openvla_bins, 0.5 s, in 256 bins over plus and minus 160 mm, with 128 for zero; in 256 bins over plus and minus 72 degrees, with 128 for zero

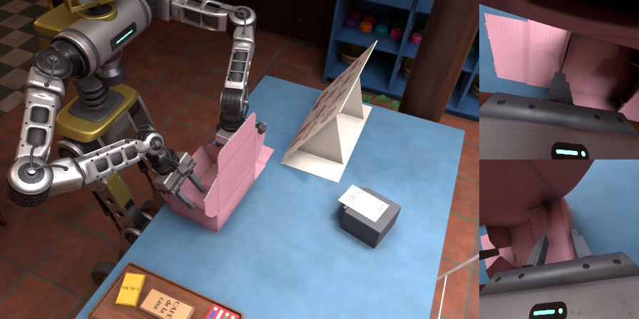R -119 101 1228, 50 68 53, -47 73 -49, 46. L -23 -10 1369, -1 72 70, -49 60 -63, 0. Base. Camera 1023, 1 -71 -70

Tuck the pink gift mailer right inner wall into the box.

130 109 118 129 129 124 88 129 128 128 128 128 128 0 128 128 128
